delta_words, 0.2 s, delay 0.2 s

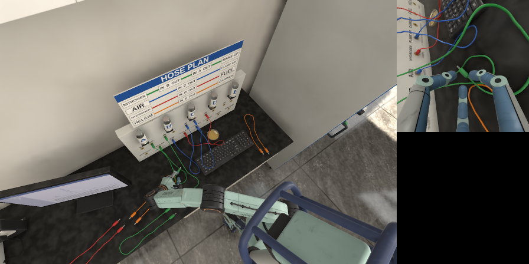R -130 1151 283, 36 67 65, -31 74 -59, 28, tips 0 -22 146, 19 11 147, -19 11 146. Base. Camera 1216, 1 89 46, 100 -1 0

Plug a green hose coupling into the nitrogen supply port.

R down 18 near 2 tipaway 0 open 1t500500500i500500500m500500500 B500500500
